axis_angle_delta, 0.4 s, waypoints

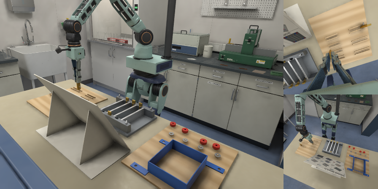R 535 -60 160, 0 -1 -100, -9 -100 1, 7. Base. Camera 1093 862 521, -71 -58 -40, -64 77 3

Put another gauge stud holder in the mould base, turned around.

position: 0.8 8.5 0.0; rotation: 0.01 0.00 1.00 35.1; gripper: 0.1
base: 0.0 0.0 0.0
